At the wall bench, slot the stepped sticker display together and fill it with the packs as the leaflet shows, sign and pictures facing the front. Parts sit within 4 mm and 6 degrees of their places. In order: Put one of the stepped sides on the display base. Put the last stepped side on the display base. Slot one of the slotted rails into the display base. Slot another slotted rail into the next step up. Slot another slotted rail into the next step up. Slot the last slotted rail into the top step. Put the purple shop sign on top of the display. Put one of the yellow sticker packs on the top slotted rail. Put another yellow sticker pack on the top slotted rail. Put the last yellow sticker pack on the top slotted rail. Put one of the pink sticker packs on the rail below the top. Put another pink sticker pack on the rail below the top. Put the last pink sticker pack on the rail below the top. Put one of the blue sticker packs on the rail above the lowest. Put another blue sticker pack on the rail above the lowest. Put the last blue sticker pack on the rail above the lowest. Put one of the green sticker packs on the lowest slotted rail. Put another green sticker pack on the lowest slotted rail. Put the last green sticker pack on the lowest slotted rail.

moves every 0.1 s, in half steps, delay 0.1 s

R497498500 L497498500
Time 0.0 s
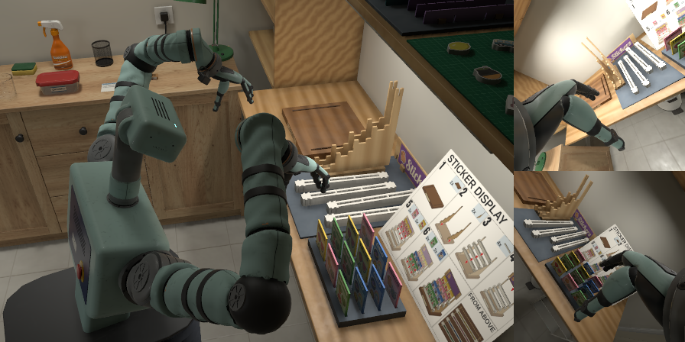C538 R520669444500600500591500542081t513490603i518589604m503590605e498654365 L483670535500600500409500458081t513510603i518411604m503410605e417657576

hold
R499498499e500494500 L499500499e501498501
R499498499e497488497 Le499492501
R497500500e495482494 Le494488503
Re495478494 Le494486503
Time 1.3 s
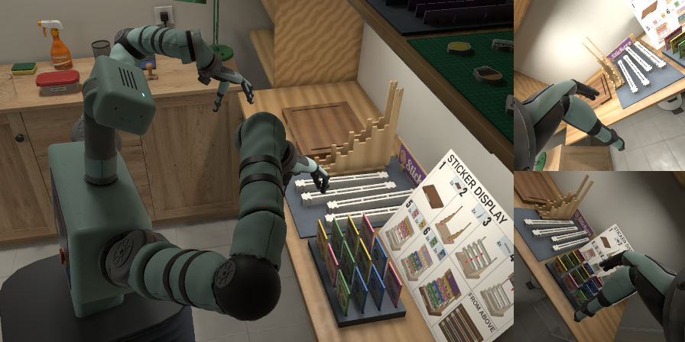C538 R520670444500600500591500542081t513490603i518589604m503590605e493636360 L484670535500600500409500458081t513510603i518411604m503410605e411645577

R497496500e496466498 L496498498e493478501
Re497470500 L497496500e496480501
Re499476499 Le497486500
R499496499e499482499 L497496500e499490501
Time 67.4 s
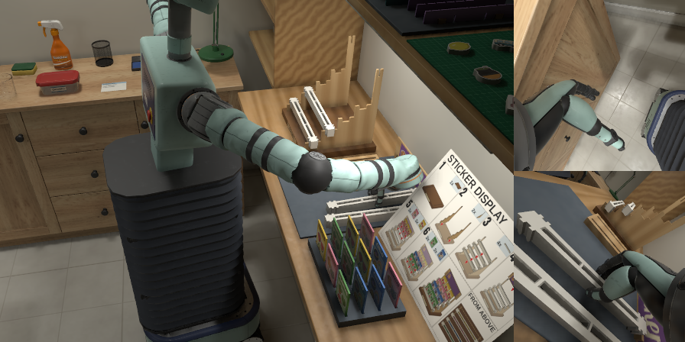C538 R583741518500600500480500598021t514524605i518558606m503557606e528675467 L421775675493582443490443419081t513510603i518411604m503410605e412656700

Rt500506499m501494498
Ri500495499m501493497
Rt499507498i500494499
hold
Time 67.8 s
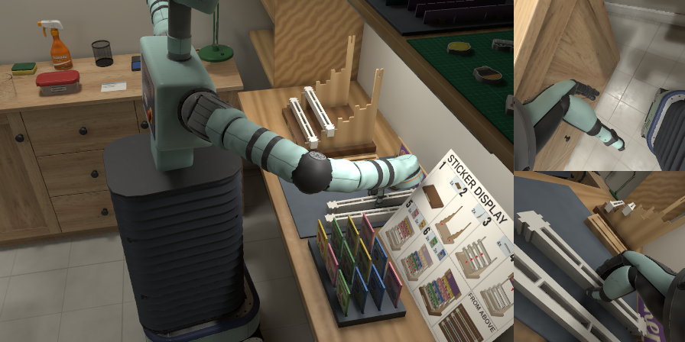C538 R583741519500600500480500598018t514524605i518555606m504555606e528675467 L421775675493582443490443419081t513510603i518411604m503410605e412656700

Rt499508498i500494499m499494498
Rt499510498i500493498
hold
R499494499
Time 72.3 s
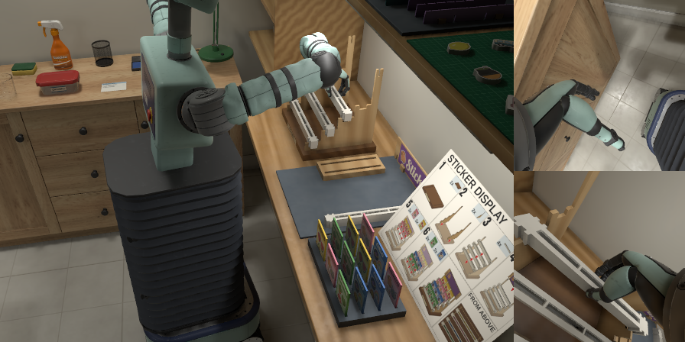C538 R565712619495600501599505515018t512522605i518552606m503553605e541650541 L421776676493582443490443419081t513510603i518411604m503410605e412656700

R500506497
hold
hold
hold
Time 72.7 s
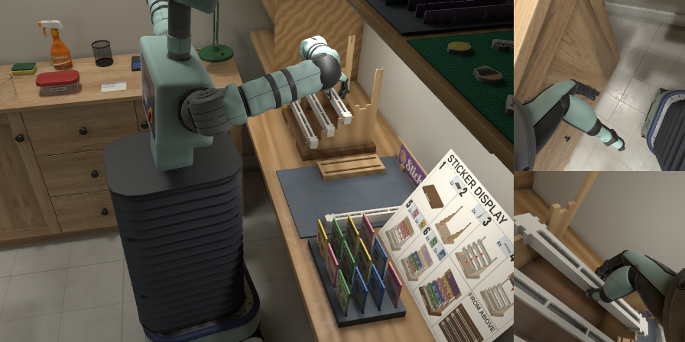C538 R565713619495600501599505515018t512522606i518552605m503553605e541651541 L421776676493582443490443419081t513510603i518411604m503410605e412656700

hold
Rt500503499i499500500m501500500
Rt500501500i500500501m500500501
Rt500499500i500501500m500501500
R497498497t500499500i500501500m499501500
Rt500498499i500502499m500502499
Rt500497500i500503500m500503500
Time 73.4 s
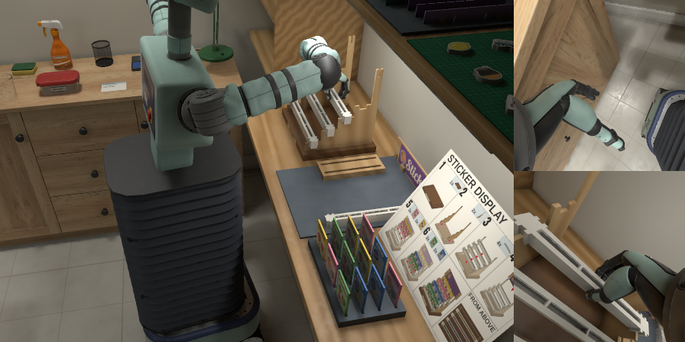C538 R565714619495600501599505515022t512520605i518554606m502554605e541651541 L421776676493582443490443419081t513510603i518411604m503410605e412656700

Rt501495500i500507500m500507500
Rt501498500i500506500m500505500
Rm501503500
Rt500501499i500501500
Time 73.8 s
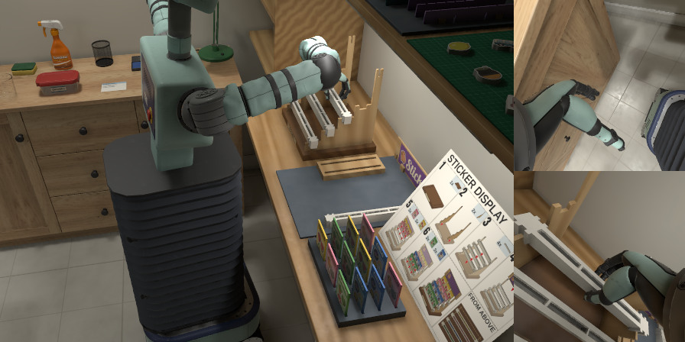C538 R565713619495600501599505515031t513517605i518560606m503560605e541651541 L421776676493582443490443419081t513510603i518411604m503410605e412656700

Rt500501499
hold
Rt500501500
hold
R499490499
R500478497
R500466494
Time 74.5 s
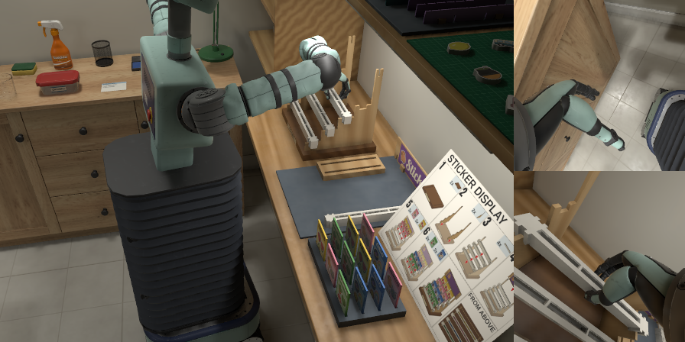C538 R565713619495600501599504515030t513518605i518560606m504560605e541651541 L421776676493582443490443419081t513510603i518411604m503410605e412656700

R498454491500498500500
R501448472500492500500
R507452442500482500500
R511462420500474500500
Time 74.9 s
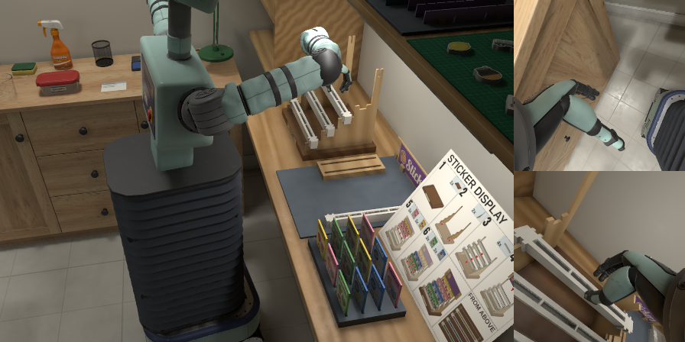C538 R565704616495600501598504518029t513518605i518560606m504560605e541646537 L421776676493582443490443419081t513510603i518411604m503410605e412656700

R514474409500468500500
R513480404500464500500
R513486404500464500500
R511492406500464500500
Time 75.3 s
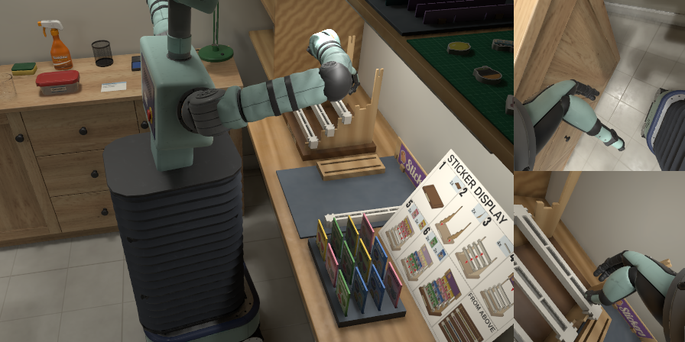C538 R569698595496600500590503543029t513518605i518560606m504560605e543646507 L421775675493582443490443419081t513510603i518411604m503410605e412656700

R510498404500464500500
R511502403500464500500e471518397
R513506401500464500500e463516406
R511510403500464500500e460516415
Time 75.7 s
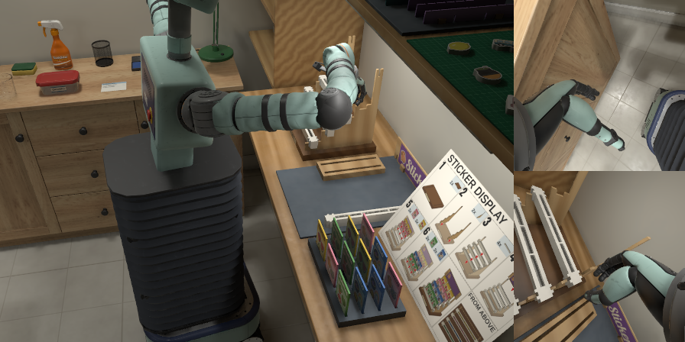C538 R571698575497600500575502566029t513518605i518560606m504560605e537650484 L421775676493582443490443419081t513510603i518411604m503410605e412656700

R511516406500462500500
R511520406500462500500
R511524406500464500500
R511528408500464500500
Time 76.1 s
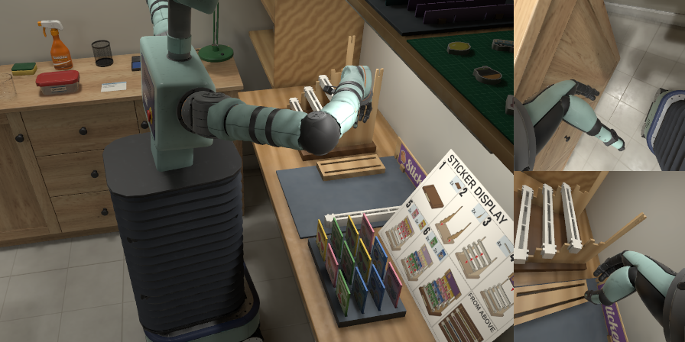C538 R574702554498600499554502584029t513518605i518560606m504560605e527654468 L421775675493582443490443419081t513510603i518411604m503410605e412656700

R511532411500464500500
R510534413501464499500
R508538414501464499500
R508542417500464500500
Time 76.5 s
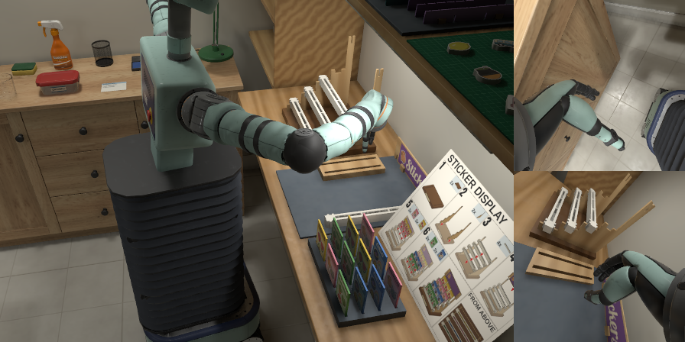C538 R577710535498600500529500596029t513518605i518560606m504560605e521658460 L421775675493582443490443419081t513510603i518411604m503410605e412656700

R508544417499464499500
R507548418499462499500
R506550421499464499500
R508552425499468499500
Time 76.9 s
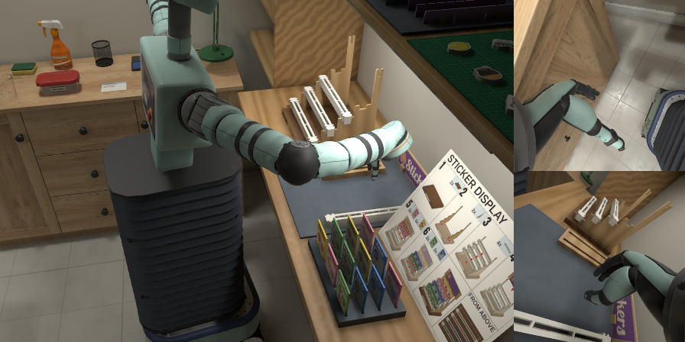C538 R579720516499600500501500600029t513518605i518560606m504560605e520664459 L421775675493582443490443419081t513510603i518411604m503410605e412656700

R506558432499474499500
R502552452500482500500e510524508
R500538476
R499522493499498499500
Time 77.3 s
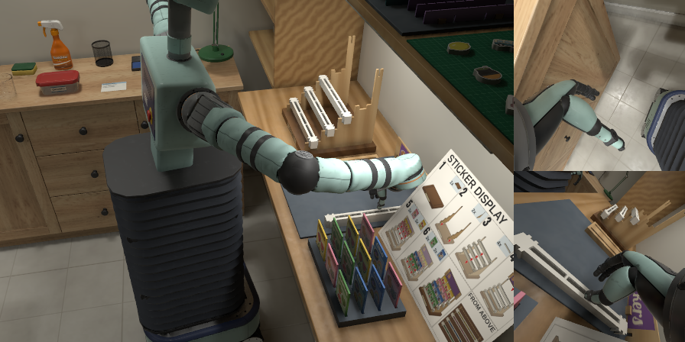C538 R580731504499600501485499599029t513518605i518560606m504560605e521668459 L421775675493582443490443419081t513510603i518411604m503410605e412656700

R497508500
hold
hold
hold
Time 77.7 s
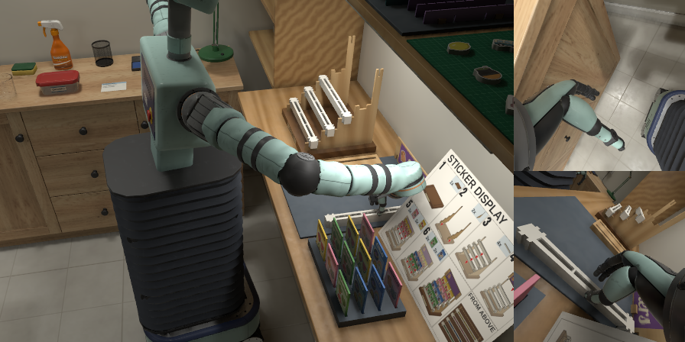C538 R580735504500600500484500599029t513518605i518560606m504560605e521670460 L421775675493582443490443419081t513510603i518411604m503410605e412656700

hold
R499510501
R500522503
R499528501
R499526499
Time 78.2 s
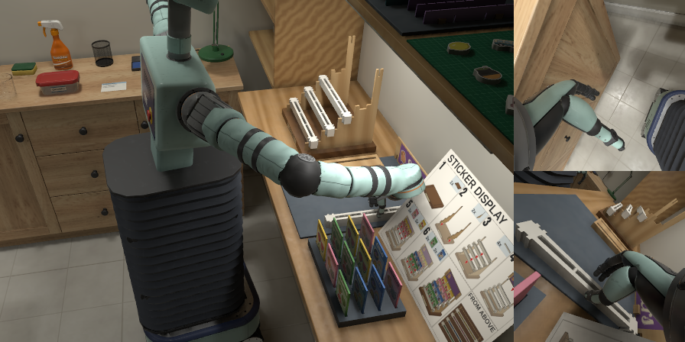C538 R580738504499600500484500599029t513518605i518560606m504560605e522672460 L421775675493582443490443419081t513510603i518411604m503410605e412656700

R499514499
R497502500
hold
hold
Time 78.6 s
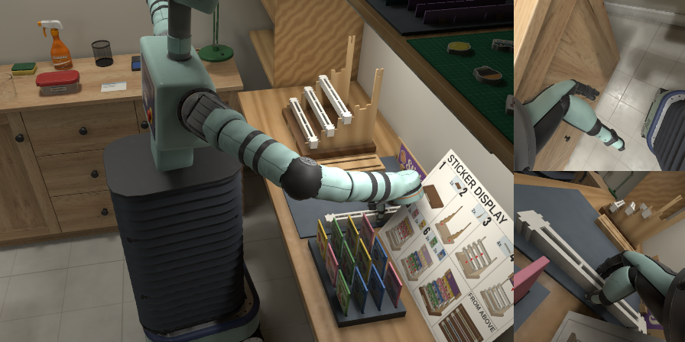C538 R580741504500600500484500599029t513518605i518560606m504560605e522673461 L421775675493582443490443419081t513510603i518411604m503410605e412656700

Rt501507500i500495500m500496500
Ri500496500m500496501
Rt501507500i500496500
Ri500496500m500495500
Rt500506499i500496500
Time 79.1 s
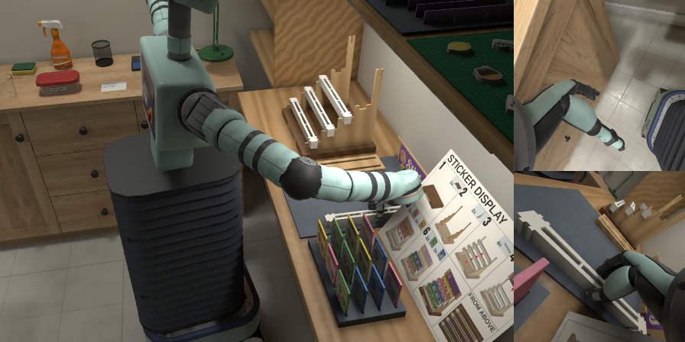C538 R580741504500600500484500599019t514524605i518556606m504556606e522673461 L421775675493582443490443419081t513510603i518411604m503410605e412656700

Rt500508498i499495499m500494498
Rt500509498i499494499m500494498
Rt500510498
hold
Rt500511498
Rt499511498
hold
R500496500
R500484500
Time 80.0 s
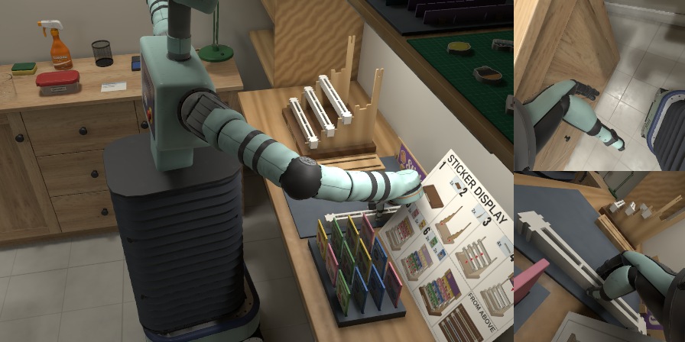C538 R580741504500600500484500599018t513525606i517555606m503555606e522673461 L421775675493582443490443419081t513510603i518411604m503410605e412656700

R496468504500502500500
R488450525500510500500
R481434547500518500500
R476430565500526500500
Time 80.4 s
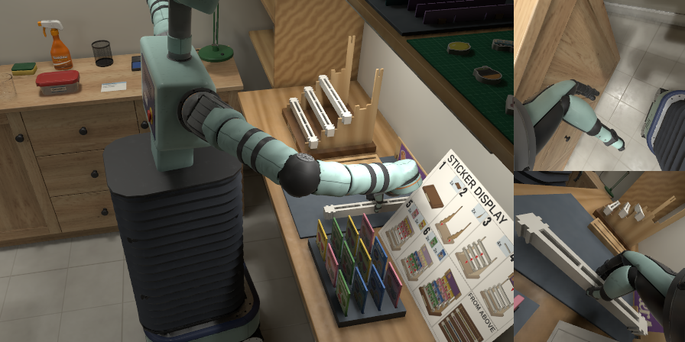C538 R579733508500600500489500599018t512525606i517555606m503555606e521670459 L421775675493582443490443419081t513510603i518411604m503410605e412656700

R474436575500532500500
R475440582501536501500
R476442584503538500500
R479446584501538499500
